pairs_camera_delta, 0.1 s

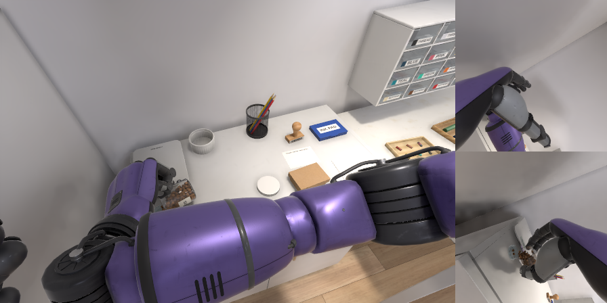R -158 128 636, 41 17 90, -52 -76 39, 59, tips 27 38 218, 42 121 219, 11 123 219, -18 75 98, -39 73 89. L -99 93 108, 49 -74 46, 86 33 -38, 168, tips 26 18 216, 37 -182 218, 7 -183 219, -22 -184 213, -49 -181 180. Camera 595, -6 -68 -73

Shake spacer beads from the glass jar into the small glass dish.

R: position x=+0 y=+0 z=-1 rotation rx=+0.1 ry=+0.0 rz=-0.1 grip=-15 thumb thumb_x=+1 thumb_y=+27 thumb_z=-6 index index_x=-2 index_y=-13 index_z=-3 middle middle_x=-1 middle_y=-11 middle_z=-4 ring ring_x=+0 ring_y=+1 ring_z=+0 little little_x=+1 little_y=+0 little_z=+0 | L: position x=+0 y=+1 z=+0 index index_x=+0 index_y=+0 index_z=+0 middle middle_x=+0 middle_y=+0 middle_z=+0
